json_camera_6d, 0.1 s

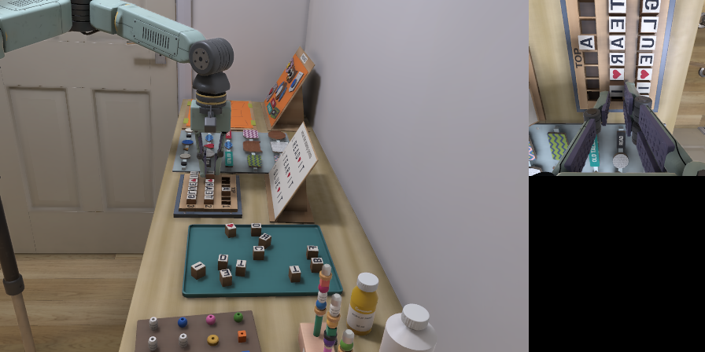R -122 -22 1026, -6 89 44, -99 -2 -10, 18. Base. Camera 493, 6 -89 -44
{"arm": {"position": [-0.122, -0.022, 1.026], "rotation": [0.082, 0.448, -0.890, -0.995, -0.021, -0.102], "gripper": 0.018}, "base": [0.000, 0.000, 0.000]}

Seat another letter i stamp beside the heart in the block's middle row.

{"arm": {"position": [-0.122, -0.016, 1.028], "rotation": [0.082, 0.449, -0.890, -0.995, -0.019, -0.102], "gripper": 0.010}, "base": [0.000, 0.000, 0.000]}
